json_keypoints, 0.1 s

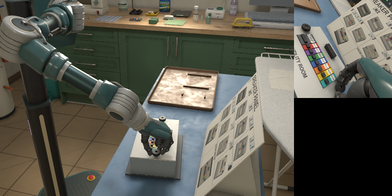R 165 -622 100, 0 0 -100, 99 -12 0, 20, tips 15 28 124, 25 63 126, 6 65 125, -10 43 56, -22 42 51. Base. Camera -201 -1265 695, 41 78 -48, 88 -47 -1
{"arm": {"points": [165.1, -622.6, 220.0, 144.6, -619.7, 100.1, 184.8, -624.5, 99.9], "thumb": [15.2, 28.4, 124.2], "index": [25.1, 63.1, 126.1], "middle": [5.8, 64.5, 125.5], "ring": [-10.4, 43.0, 55.9], "little": [-22.4, 42.0, 51.1]}, "base": [0.0, 0.0, 0.000]}

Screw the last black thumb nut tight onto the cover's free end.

{"arm": {"points": [163.1, -622.9, 223.5, 142.5, -630.6, 103.6, 182.9, -616.5, 103.4], "thumb": [15.2, 26.4, 124.2], "index": [24.9, 63.5, 126.0], "middle": [5.8, 66.5, 125.5], "ring": [-10.7, 42.5, 55.6], "little": [-22.0, 42.1, 51.1]}, "base": [-0.1, 0.0, 0.000]}
